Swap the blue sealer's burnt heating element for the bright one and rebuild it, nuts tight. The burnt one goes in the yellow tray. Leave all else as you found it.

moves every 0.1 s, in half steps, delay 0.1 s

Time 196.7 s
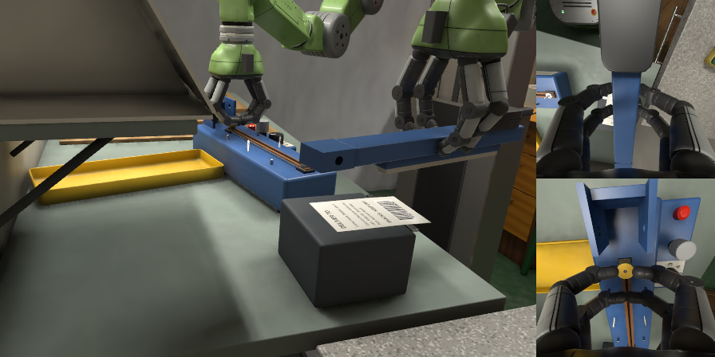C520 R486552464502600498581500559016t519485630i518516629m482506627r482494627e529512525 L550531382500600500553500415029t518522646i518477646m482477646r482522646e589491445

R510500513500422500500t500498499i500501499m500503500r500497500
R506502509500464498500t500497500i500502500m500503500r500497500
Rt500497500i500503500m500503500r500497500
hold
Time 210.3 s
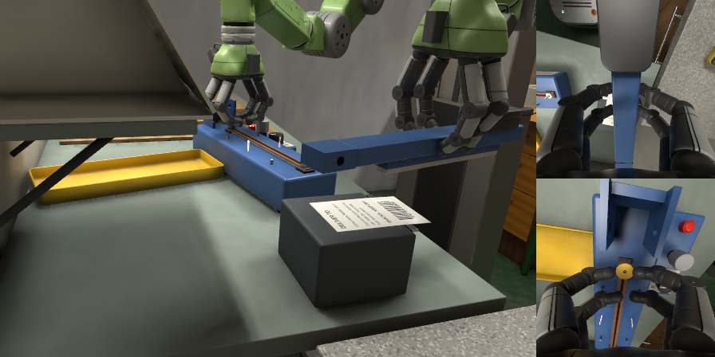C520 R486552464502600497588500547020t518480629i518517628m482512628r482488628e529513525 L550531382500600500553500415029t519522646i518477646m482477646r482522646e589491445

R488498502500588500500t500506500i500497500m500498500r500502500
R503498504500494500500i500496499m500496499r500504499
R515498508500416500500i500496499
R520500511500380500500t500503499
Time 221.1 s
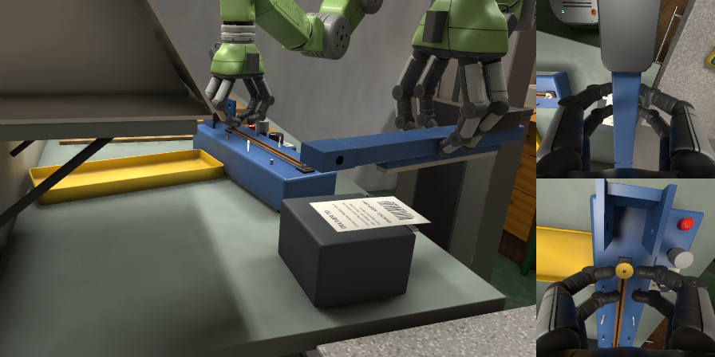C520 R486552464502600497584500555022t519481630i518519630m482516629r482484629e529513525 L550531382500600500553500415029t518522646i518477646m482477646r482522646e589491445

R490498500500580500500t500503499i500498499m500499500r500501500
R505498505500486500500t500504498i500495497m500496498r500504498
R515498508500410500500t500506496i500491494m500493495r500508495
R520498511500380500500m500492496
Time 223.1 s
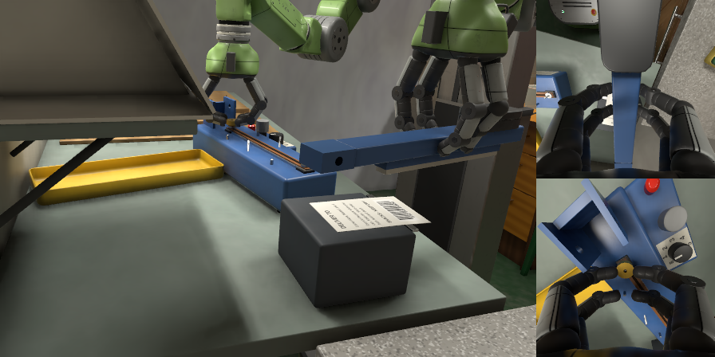C520 R484552463500600497599500513016t518484630i518517629m482512628r482488628e528514524 L550531382500600500553500415029t518522646i518477646m482477646r482522646e589491445

R518500513500376500500t500503499i500495499m500499500r500501500
R517502516500378500500t500501499i500499499m500502501r500498501
R511502516500398498500t500501500i500501500m500502501r500498501
R503506506500478498500t500499500m500503501r500497501
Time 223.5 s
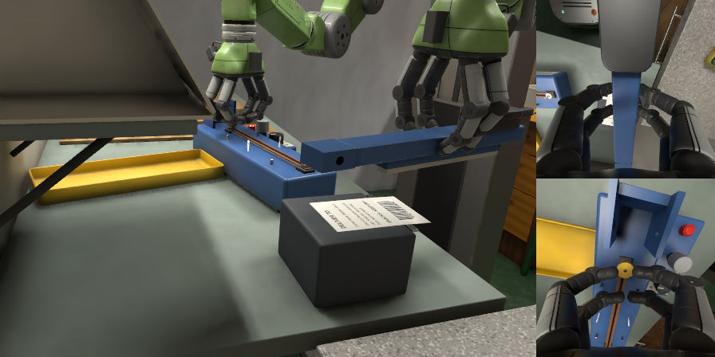C520 R488551465502600498556500583016t518484630i518516629m482510627r482490627e530512526 L550531382500600500553500415029t518522646i518477646m482477646r482522646e589491445

R495510497500562500500t500499500i500502500m500503500r500496500
R490510491500608500500t500498500i500503500m500504500r500496500
R489504492498616500500t500497500i500504500m500504500r500496500
R485500496498618500500
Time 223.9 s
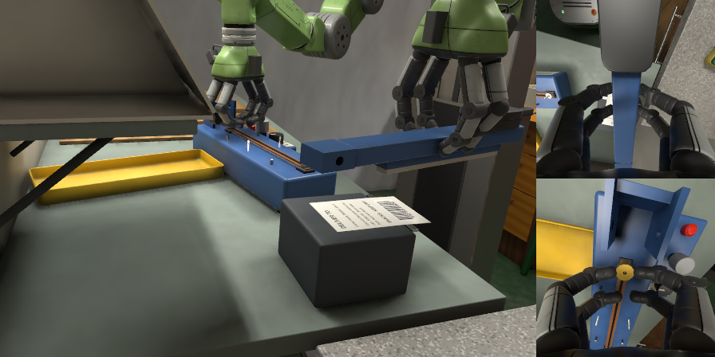C520 R487553464502600498579500562021t518482630i518518629m482513628r482487628e529513525 L550531382500600500553500415029t518522646i518477646m482477646r482522646e589491445

R486498500500610500500t500502501i500499502m500500503r500500503
R490496502500568500500t500502501i500496502m500498503r500502503
Ri500494501
R501498504498498500500i500495500m500497501r500503501
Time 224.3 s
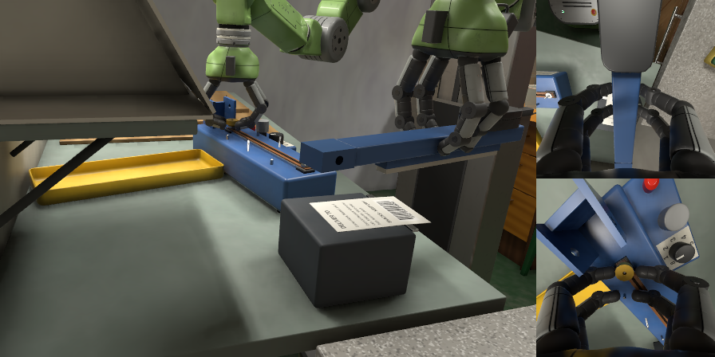C520 R484553463500600497600500496022t518481631i518519631m482515630r482485630e528515524 L550531382500600500553500415029t518522646i518477646m482477646r482522646e589491445

R505500505500484500500t500502499i500499499m500499499r500501499
R509500505500452500500t500504498i500496497m500496497r500504497
R513498506500418500500t500507496i500492495m500493495r500507495
R516498510500400500500t500508496i500490494m500492495r500509495
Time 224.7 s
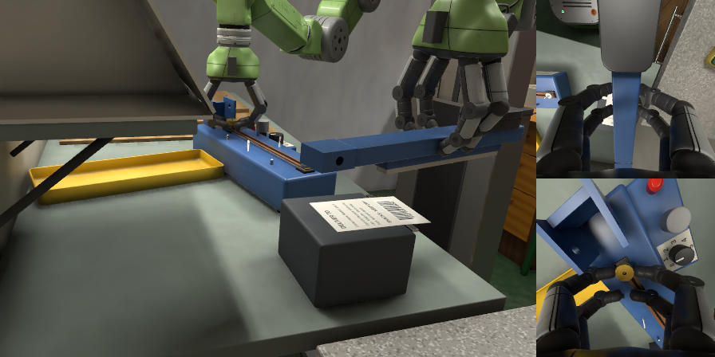C520 R484553463501600497600500510019t518482631i518517631m482512630r482488630e528514524 L550531382500600500553500415029t518522646i518477646m482477646r482522646e589491445

R516498512500398500500i500491496m500494497
R514498514500398500500t500507498i500489496m500496499r500505499
R512498514498402500500r500503499e503498506
R508496511500432500500t500507497
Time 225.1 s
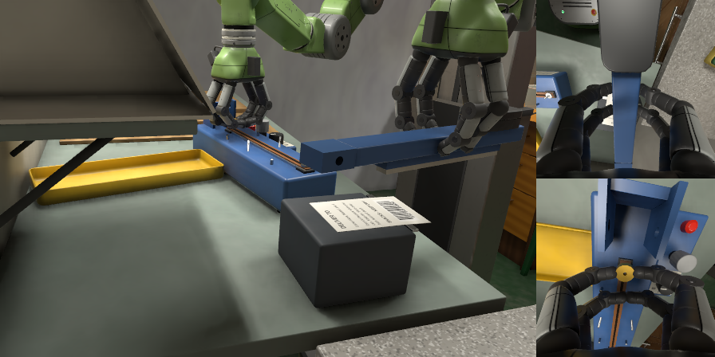C520 R487553465503600498568500573016t518484630i518516630m482507626r482494627e530513526 L550531382500600500553500415029t518522646i518477646m482477646r482522646e589491445

R503492508500464500500
R503482504
R503472504
R501470504
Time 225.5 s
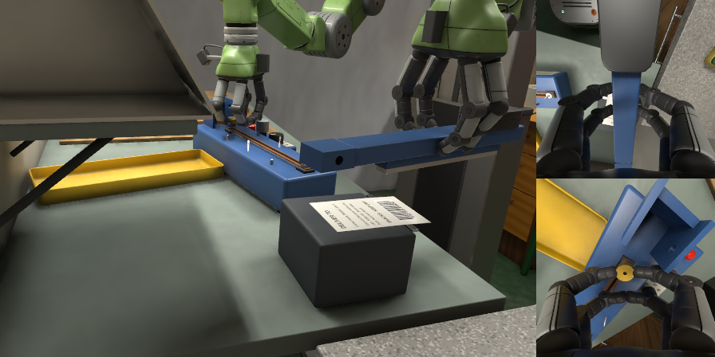C520 R488552466503600499541500591016t518484631i518516630m482507627r482494627e530512526 L550531382500600500553500415029t518522646i518477646m482477646r482522646e589491445

R501476504500500500500
R501486504
hold
hold
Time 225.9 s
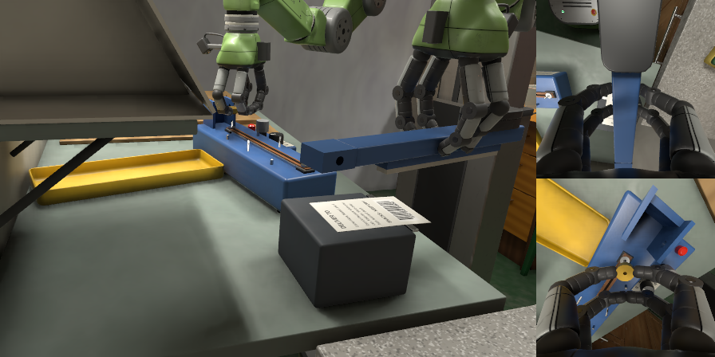C520 R488547466503600499541500591016t518484631i518516630m482507627r482494627e530510526 L550531382500600500553500415029t518522646i518477646m482477646r482522646e589491445

hold
R501476504
R499454508
R490448524500508500500
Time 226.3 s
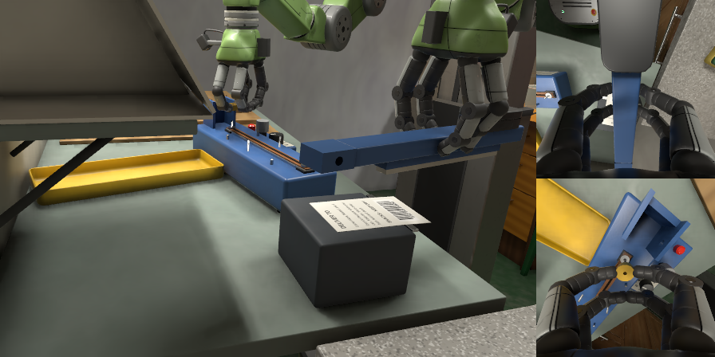C520 R488544466503600499541500591016t518484631i518516630m482507627r482494627e530509525 L550531382500600500553500415029t518522646i518477646m482477646r482522646e589491445

R479458548500514500500
R462474577500524500500
R450490601500530500500
R442498617500536500500
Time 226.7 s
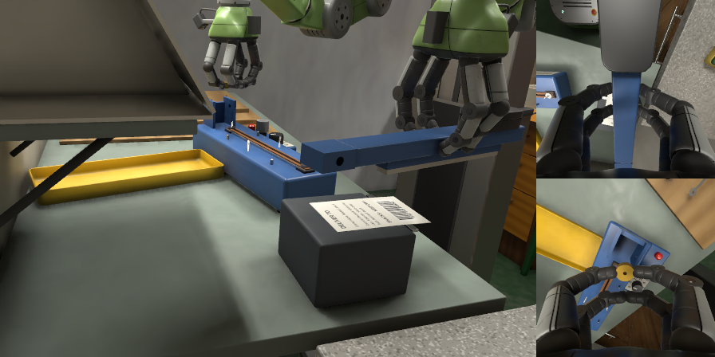C520 R483537477503600498552500586016t518484631i518516630m482507627r482494627e529502530 L550531382500600500553500415029t518522646i518477646m482477646r482522646e589491445

R439502621500538500500
R440514619502538500500
R442528615502536500500
R445546610502536500500
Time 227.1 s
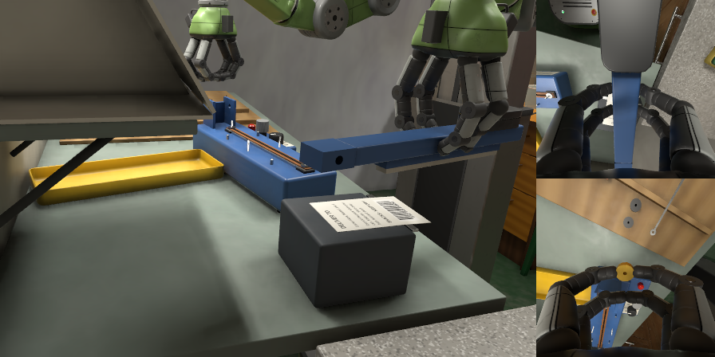C520 R470539501502600497572501569016t518484631i518516630m482507627r482494627e529504542 L550531382500600500553500415029t518522646i518477646m482477646r482522646e589491445

R447560608502534500500
R446566606502534500500
R448566604502532502500
R453564597500530502500
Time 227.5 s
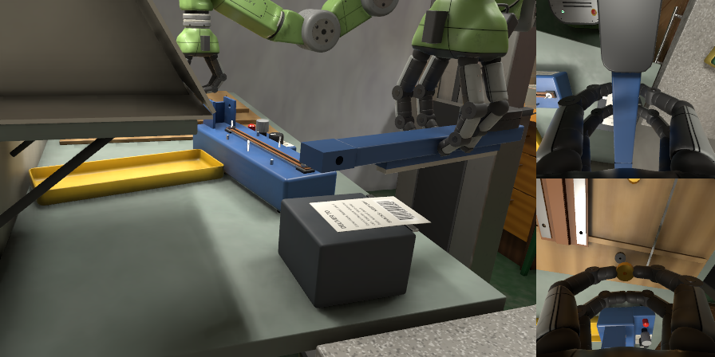C520 R457553525503600497588499547016t518484631i518516630m482507627r482494627e526514551 L550531382500600500553500415029t518522646i518477646m482477646r482522646e589491445

R459560586500526502500
R471554559500518502500
R485548533502510502500
R494540513500506502500
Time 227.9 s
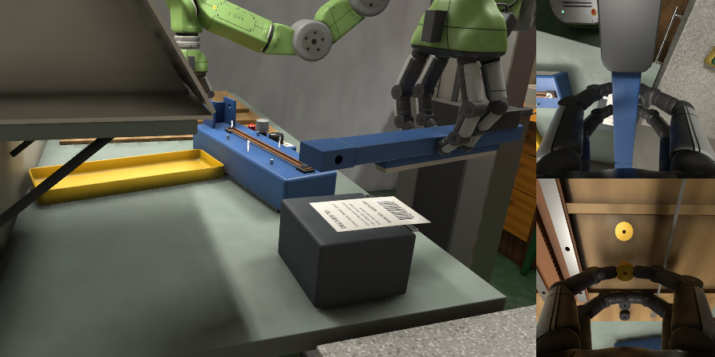C520 R451564538502600496594499535016t518484631i518516630m482507627r482494627e524518554 L550531382500600500553500415029t518522646i518477646m482477646r482522646e589491445

R499530504t500506497i500492497m500497499r500503499
R502516502500500502500t500502499i500497499m500499500r500501500
R502506502t500499500i500501500m500501500r500499500
Rt500498500e508460501
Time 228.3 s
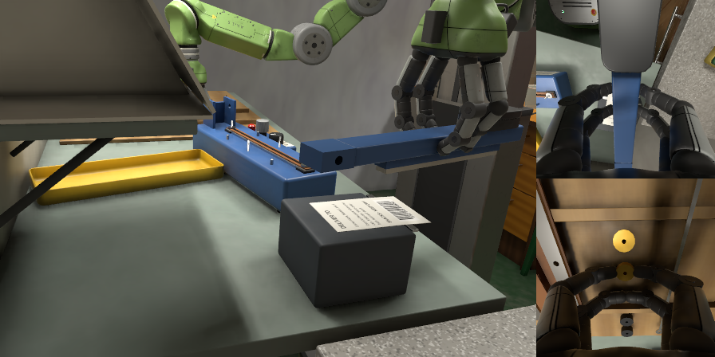C520 R451569539502600497594499533017t518483631i518517631m482507627r482494628e524520555 L550531382500600500553500415029t518522646i518477646m482477646r482522646e589491445

Rt500498500i500501500m500502500r500498500
Rt500498500i500502500m500503500r500497500
Rt500495500i500506499m500508500r500492500
Rt500494500i500507500m500511502r500488502
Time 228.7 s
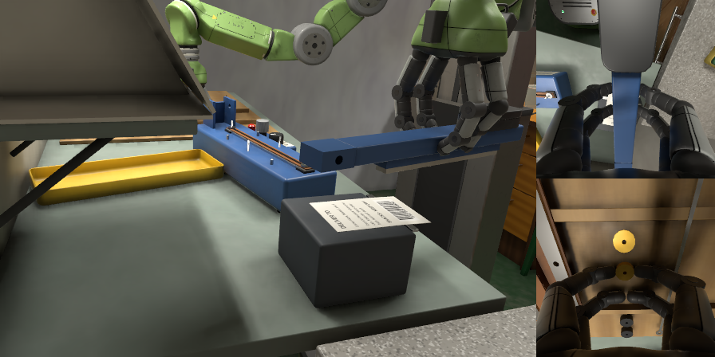C520 R450569539502600497594500533022t518481631i518519631m482509627r482491628e524520555 L550531382500600500553500415029t518522646i518477646m482477646r482522646e589491445

Rt500497500i500504500m500510503r500489503
Ri500501500m500507503
R504500499i500498500
Rt500501500m500502501r500498501
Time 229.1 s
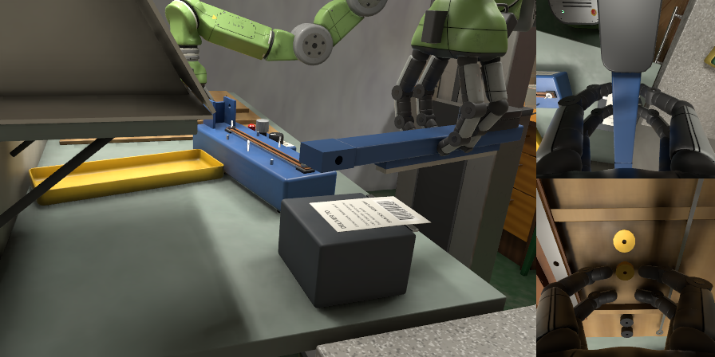C520 R450569539502600497594500533031t518477631i518523631m482520630r482480630e524520555 L550531382500600500553500415029t518522646i518477646m482477646r482522646e589491445

Rt500501500i500499500
Rt500501500m500501500r500499500
hold
R502486502t500505500i500495500m500496500r500504500
R504466497t500503499i500496499m500496499r500504499
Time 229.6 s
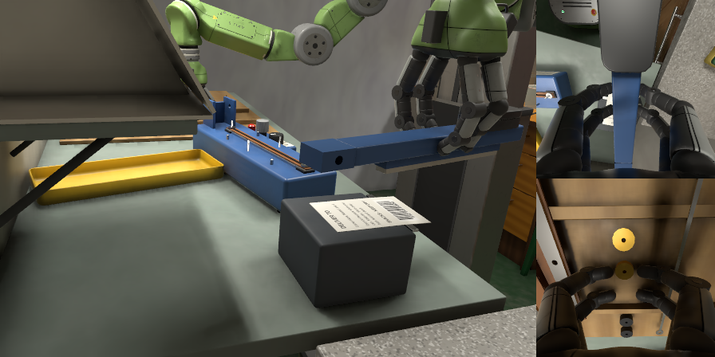C520 R451569538502600497594500533028t518478631i518522631m482522631r482478631e525520555 L550531382500600500553500415029t518522646i518477646m482477646r482522646e589491445

R511448482t500505498i500492497m500492497r500508497
R525438457498498500500t500506497i500490495m500489495r500511495
R540432433498496498500t500499501i500501501m500501501r500499501
R551430413498494498500t500500501i500499501m500499501r500501501
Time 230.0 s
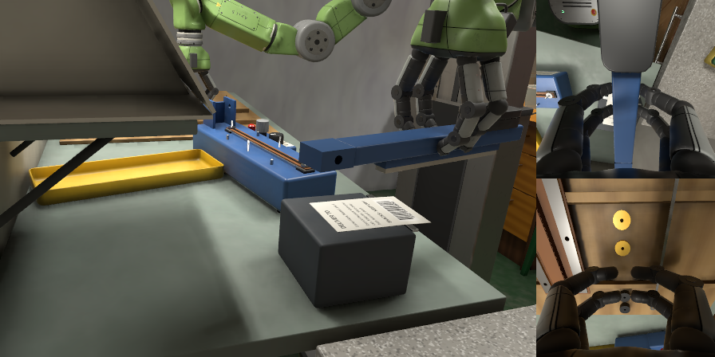C520 R454558532501600496594501534012t518485628i518513627m482512627r482488627e525518554 L550531382500600500553500415029t518522646i518477646m482477646r482522646e589491445

R555432402498494498500t500498502i500504503m500505503r500495503 Lt501467483i499545473m499546472r499454472
R556432398495494497500
R558436395495494497500
R558444395495494497500
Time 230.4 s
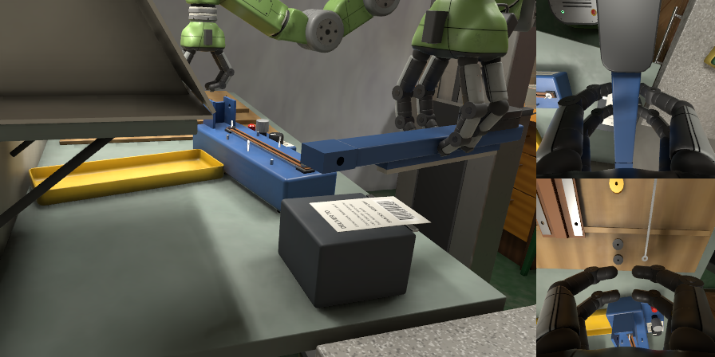C520 R465544512502600494593501538017t518483631i518516630m482516630r482484630e528512548 L550531382500600500553500415029t519522646i518477646m482477646r482522646e589491445

R562458393495494497500
R565476388495494497500
R565492386495494497500
R564498384495494497500
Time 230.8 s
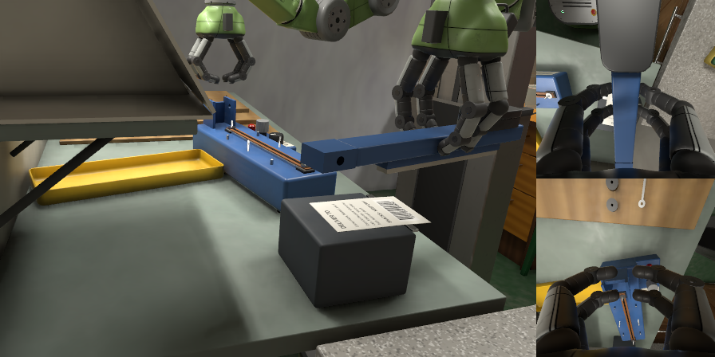C520 R478537489503600493591500542018t518483631i518516630m482517630r482483630e530505541 L550531382500600500553500415029t519522646i518477646m482477646r482522646e589491445

R566500384493494497500
R566502384494494499500
R566506384494494499500
R566510386493494497500
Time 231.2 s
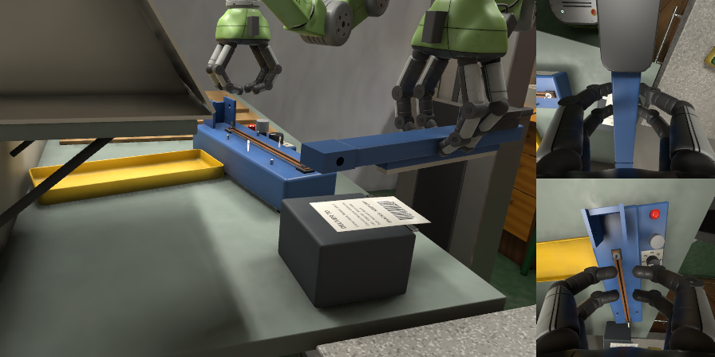C520 R491538464505599491589500545018t518483631i518516630m482517630r482483630e530506529 L550531382500600500553500415029t519522646i518477646m482477646r482522646e589491445

R565516386493494497500
R565518386494494499500
R565518386494494499500
R565518386494496499500
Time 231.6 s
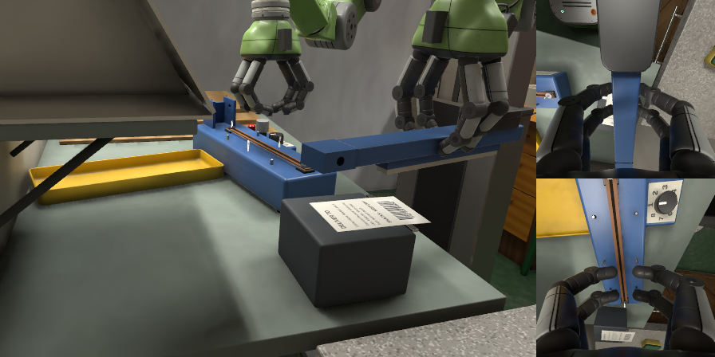C520 R506542436507599489587499550018t518483631i518516630m482517630r482483630e532506510 L550531382500600500553500415029t519522646i518477646m482477646r482522646e589491445

R560518393493496497500
R554516406493496497500
R541510428494496499500
R527506455
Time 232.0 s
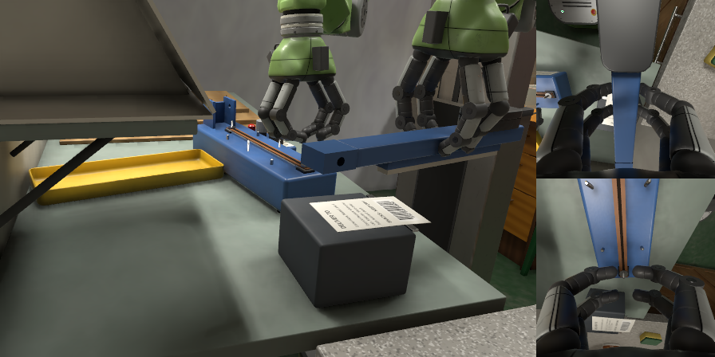C520 R516546418509599488585498552018t518483631i518516630m482517630r482483630e534499499 L550531382500600500553500415029t519522646i518477646m482477646r482522646e589491445

R515502477
R505500493
R500498500496500501500
hold
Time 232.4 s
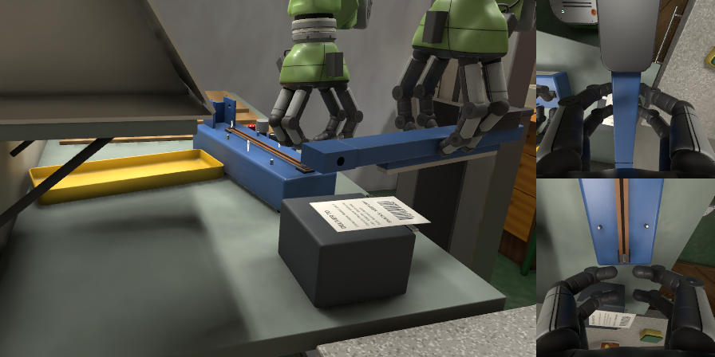C520 R519547413509599486585500553018t518483631i518516630m482517630r482483630e536495495 L550531382500600500553500415029t519522646i518477646m482477646r482522646e589491445

hold
hold
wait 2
R501496506
hold
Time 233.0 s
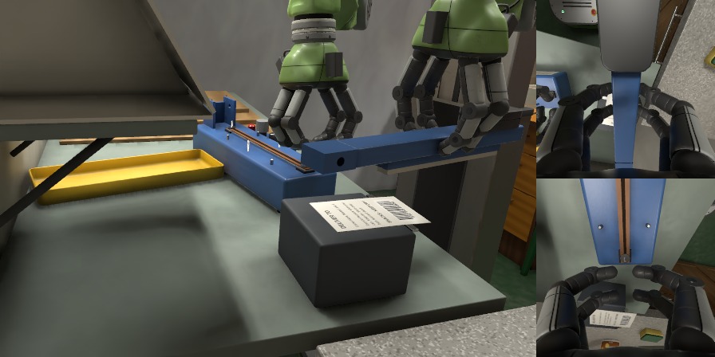C520 R518547412509599485585500553018t518483631i518516630m482517630r482483630e536496495 L550531382500600500553500415029t519522646i518477646m482477646r482522646e589491445

R501498506
hold
hold
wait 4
R501514506
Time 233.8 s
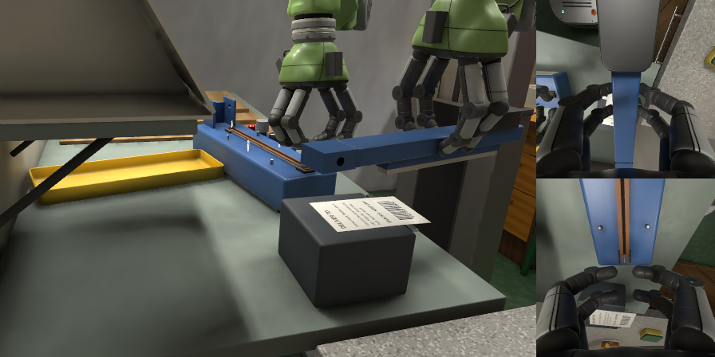C520 R518547413509599485585500553018t518483631i518516630m482517630r482483630e536496495 L550531382500600500553500415029t519522646i518477646m482477646r482522646e589491445

R499530506
R499532506
R499522504t500504500i500498500m500498500r500502500
R501512504t500506500i500495500m500495500r500505500
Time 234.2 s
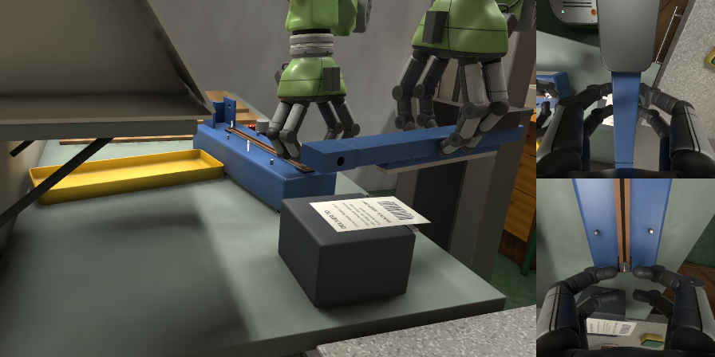C520 R518552413509599486585500553018t518483631i518516630m482517630r482483630e536497496 L550531382500600500553500415029t519522646i518477646m482477646r482522646e589491445

R501506504
Rt500504500i500495500m500495500r500505500
Rt500498500i500500501m500495500r500505500
Rm500495500r500505500
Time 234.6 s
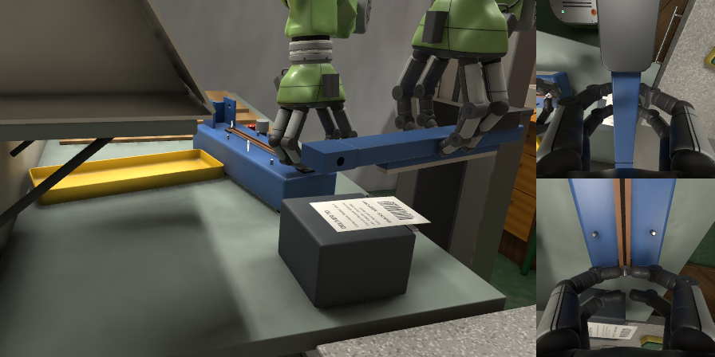C520 R518553413509599485585500553009t518488631i518513631m482511630r482489630e536497496 L550531382500600500553500415029t519522646i518477646m482477646r482522646e589491445

Ri500500499m500495500r500505500
Rm500495500r500505500
Rt500502499i500497498m500499499r500501499
Rt500504499i500495498m500497498r500503498
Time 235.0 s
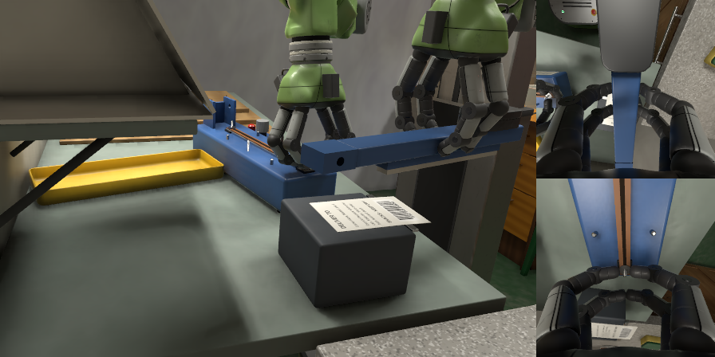C520 R518554413509599485585500553010t518486631i518512630m482507631r482493631e536497496 L550531382500600500553500415029t519522646i518477646m482477646r482522646e589491445

R501494506t500506500i500495500m500497500r500503500
R501482506t500502499i500499499m500498499r500502499
R501470504t500503498i500496498m500496498r500504498
R503466504
